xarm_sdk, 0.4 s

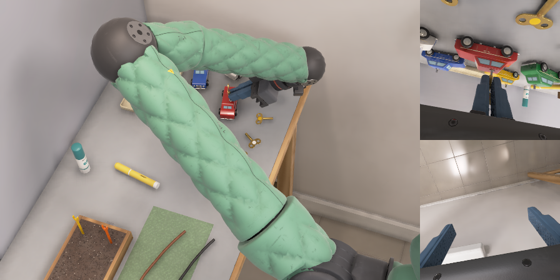R 636 83 1049, 0 0 -100, 0 100 0, 110. L 555 590 883, -17 79 -58, -98 -21 0, 5. Camera -410 193 2146, 52 26 -81, 36 -93 -7
right.set_servo_cartesian([636.0, 82.7, 1048.7, -179.9, -0.1, 180.0])
right.set_gripper_position(850)
left.set_servo_cartesian([555.3, 589.6, 883.1, -180.0, 54.2, -77.9])
left.set_gripper_position(36)

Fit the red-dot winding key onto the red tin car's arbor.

right.set_servo_cartesian([635.9, 82.9, 1049.1, -179.9, -0.1, 180.0])
left.set_servo_cartesian([555.2, 589.7, 889.3, -180.0, 53.8, -77.8])
left.set_gripper_position(0)
